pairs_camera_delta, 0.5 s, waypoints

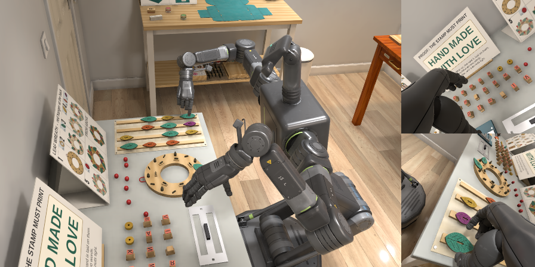R -53 -109 1797, -3 80 60, 3 60 -80, 29, tips 15 17 125, 15 78 126, 6 43 74, -10 40 66, -22 39 59. L 20 165 1066, -6 79 62, 98 -6 17, 96, tips 15 12 123, 21 -106 124, 4 -106 125, -13 -107 122, -28 -104 102. Base. Camera 1898, 3 -78 -62

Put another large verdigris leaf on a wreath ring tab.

R: position x=-2 y=+23 z=+16 rotation rx=+0.1 ry=-1.6 rz=-1.3 grip=-1 thumb thumb_x=+0 thumb_y=+0 thumb_z=+0 index index_x=+0 index_y=+0 index_z=+0 middle middle_x=+0 middle_y=+0 middle_z=+0 ring ring_x=+0 ring_y=+0 ring_z=+0 little little_x=+0 little_y=+0 little_z=+0 | L: position x=+0 y=+0 z=+0 rotation rx=+0.1 ry=+0.0 rz=+0.0 | base forward=+0 left=+0 turn_left=+0.0
